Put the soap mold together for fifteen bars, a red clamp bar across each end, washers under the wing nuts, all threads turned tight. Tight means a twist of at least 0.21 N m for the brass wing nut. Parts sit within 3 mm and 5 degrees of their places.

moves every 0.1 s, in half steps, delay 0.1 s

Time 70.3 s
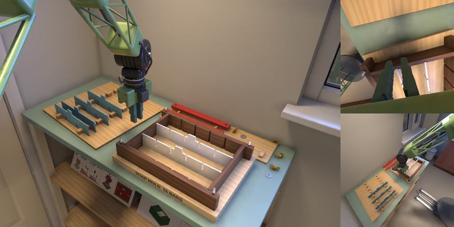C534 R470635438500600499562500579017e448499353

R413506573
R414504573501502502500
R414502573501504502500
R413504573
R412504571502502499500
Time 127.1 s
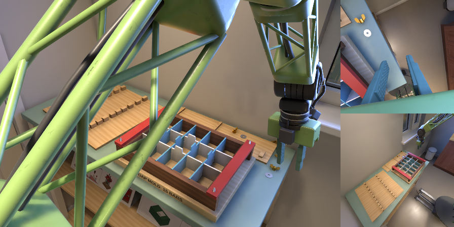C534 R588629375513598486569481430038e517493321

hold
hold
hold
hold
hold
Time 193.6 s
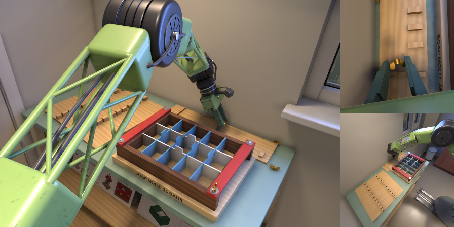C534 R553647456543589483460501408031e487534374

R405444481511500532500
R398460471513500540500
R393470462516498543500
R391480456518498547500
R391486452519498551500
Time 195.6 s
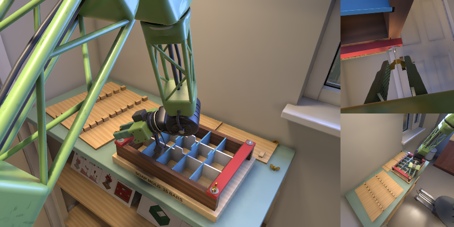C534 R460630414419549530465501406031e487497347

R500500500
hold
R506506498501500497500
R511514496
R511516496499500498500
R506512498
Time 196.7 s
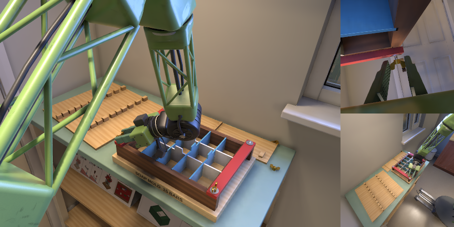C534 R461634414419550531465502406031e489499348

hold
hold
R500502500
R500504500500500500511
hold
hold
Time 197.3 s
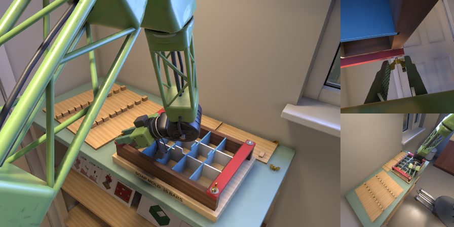C534 R462636414419550531465501406037e489500349

hold
R500500500499500496500
R500502500491502484500
R500502500482506472500
R499502498475508462500
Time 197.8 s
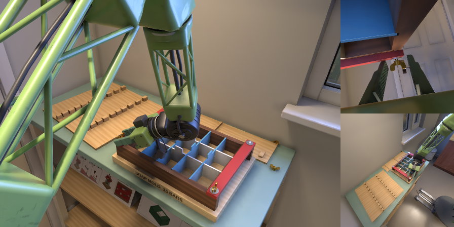C534 R462636414424558529464500407042e485496347

R501502497470510455500
R502502499470512453500
R504500499472512453500
R508498497477512455500
R506496498480510460500
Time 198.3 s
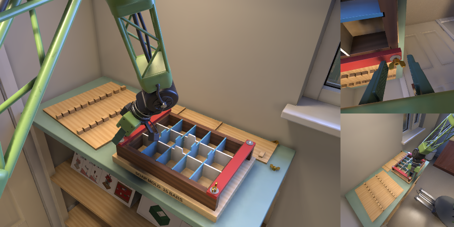C534 R462636413455588516454493412042e467484342

R506496498481510462500
R504498499482510464500
R503496497484510465500
R506494498485510467500
R504494499489508472500
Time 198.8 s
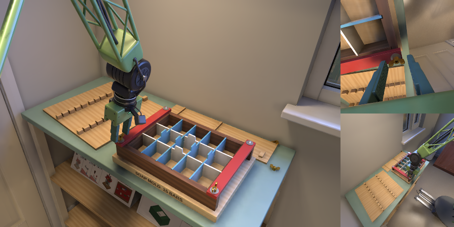C534 R464635413487599504444497417042e453480342

R504496501493506479500
hold
hold
hold
hold
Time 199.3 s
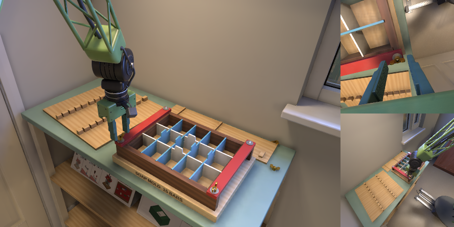C534 R464634413499600500441500420042e450480343

hold
R498500501
R486504509497500499500
R475506514
R475504506
R490500489
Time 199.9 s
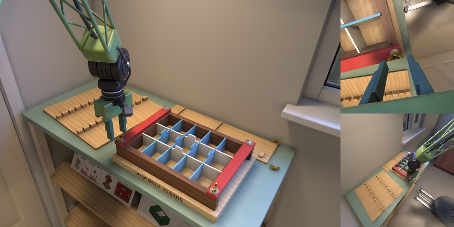C534 R460635414500600499441499419042e447481344

R522498470
R545500458500500500492
R536502455
R509502463
R484502472500492500500
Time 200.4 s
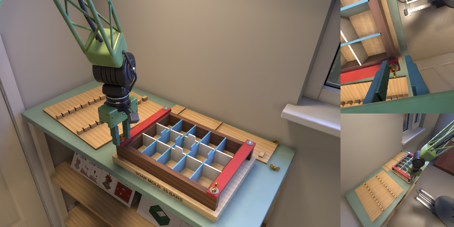C534 R466635405500600500441500420034e451478340

R471500476500482500500
R454500501500478500500
R445502525498480501500
R464502537498480501500
R494500538500478500500
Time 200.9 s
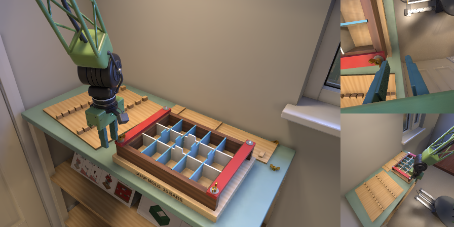C534 R456635407500600499455499410033e445478341

R518500534500478500500
R530500528500478500500
R553502508500478500500
R566500484502480499500
R553500470502480499500
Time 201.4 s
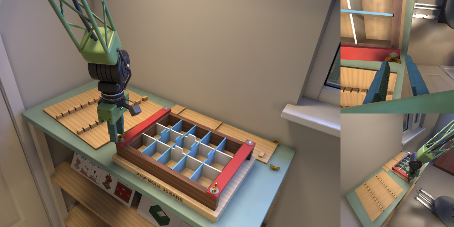C534 R466636410500600499474499403034e451480343

R524498465500480500500
R498500463500480500500
R484500463500480500500
R460500480498478501500
R441500501498478501500
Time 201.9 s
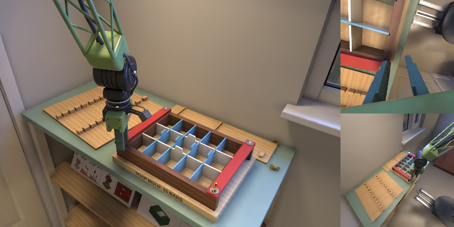C534 R465635402500600500493500400034e451477339

R451502516500478500500
R478500528500480500500
R502500537500480500500
R516502541500480500500
R544502530500478500500
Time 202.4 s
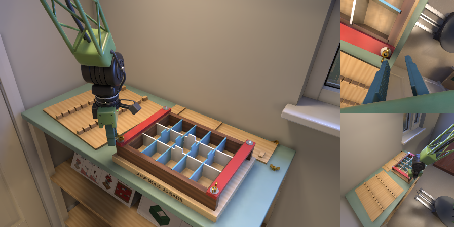C534 R460636409501600499513499401033e447480342

R566502516500478500500
R560500497501480502500
R537500479500480500500
R517498467500480500500
R502498461500480500500
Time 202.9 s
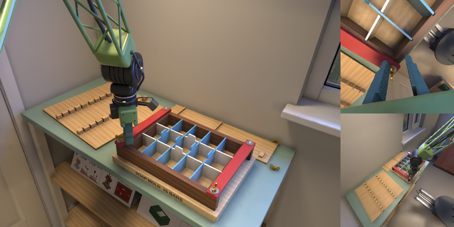C534 R472636408500600499532499405034e455480341

R473500463500478500500
R446502471500478500500
R449502492500480500500
R468500517500480500500
R483500533498480501500
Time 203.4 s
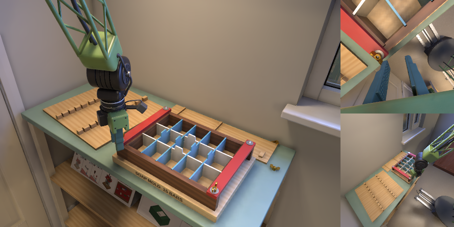C534 R463636404500600500550500413033e449478340

R495500542500478500500
R524502547500478500500
R551502544500480500500
R557502525500480500500
R546500498500480500500
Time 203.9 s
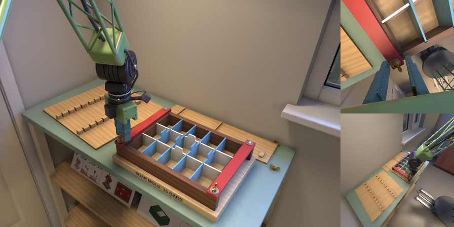C534 R470636414500600499566499424034e453482344

R530500477502480499500
R518500467502478499500
R491500454500478500500
R465500451498480501500
R456500470500480500500
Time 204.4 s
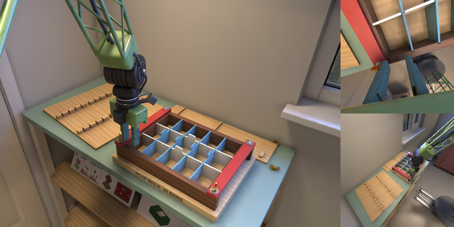C534 R471636404500600499579499439034e454479340

R464500499500480500500
R471502522498478501500
R478500537498478501500
R501500552500480500500
R520502561500482500491
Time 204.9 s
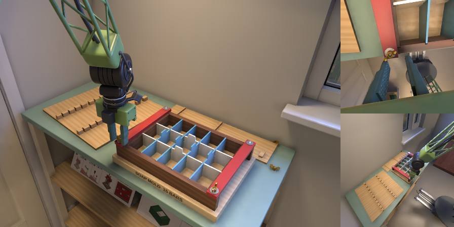C534 R465636410501600499589499455033e450481343

R510506530500488500500
R489508493502496499467
R485504480
R494504489500500500500
hold
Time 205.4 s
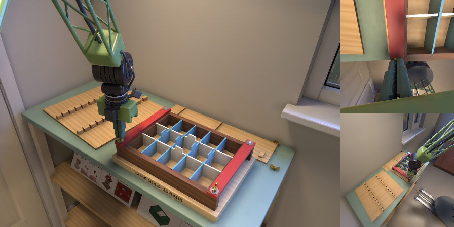C534 R464637413501600500592499460003e450482345

R499504496498506501500
R499504496500534500500
R499504496500566500500
R499504496500582500500
R499504496500586500500
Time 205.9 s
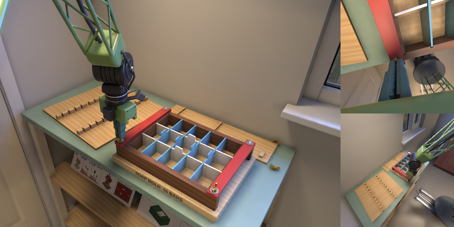C534 R465637413500600500570499428003e450482345

R497504497500588500500
R497504497500588500500
R497504499500588500500
R497504499500578500500
R497504499500548500500
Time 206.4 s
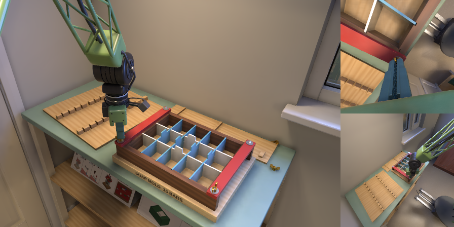C534 R465637412500600499502499400003e450482345

hold
hold
R497504499500506500514
hold
hold
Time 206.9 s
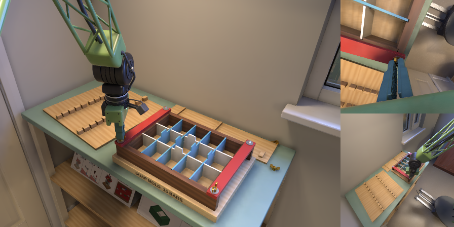C534 R464638412500600499495499400018e450482345

hold
R500498500
R501486502500500500500
R503468501
R522466510500492500500
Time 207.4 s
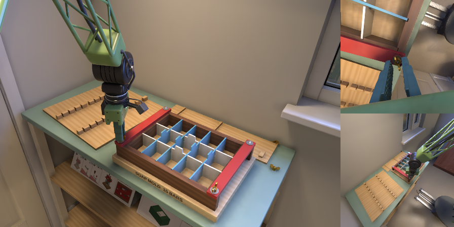C534 R465635413500600499494499400020e450480343

R550478523500482500503
R576496538500474500500
R588508544500468500500
R596514548500466500500
R599516550500464500500
